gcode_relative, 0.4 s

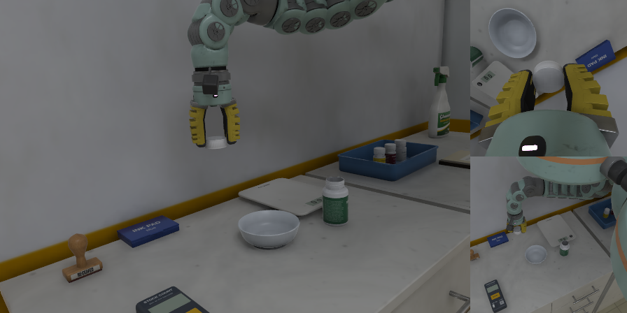R 432 331 211, 1 1 -100, 47 88 1, 36. Camera -140 748 350, 76 -61 -24, -64 -77 -7

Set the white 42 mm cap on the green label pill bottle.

G91 G1 X-35.5 Y-74.5 Z-35.6 A-0.4 B-0.5 C35.2 S27.4
